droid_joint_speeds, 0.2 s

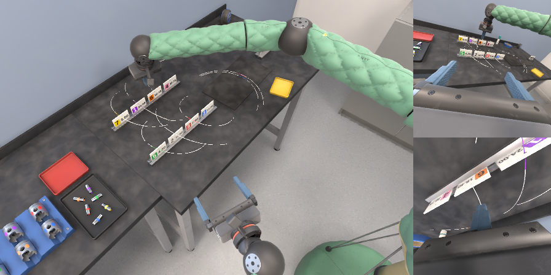R joints 91 43 -98 55 79 -76 64, 1035 -573 62, 20 -23 -95, 76 65 0, 0. L joints 60 38 -70 127 23 -38 -128, 690 -96 156, 56 -80 -21, -81 -59 7, 110. Torso joints 560. Camera 675 193 826, 9 -56 -82, -99 -14 -1

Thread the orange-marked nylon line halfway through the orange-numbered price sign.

[0.00, 0.03, 0.00, 0.07, -0.01, -0.01, 0.04, 1.00, 0.00, 0.00, 0.00, 0.00, 0.00, 0.00, 0.00, 0.00, 0.000]
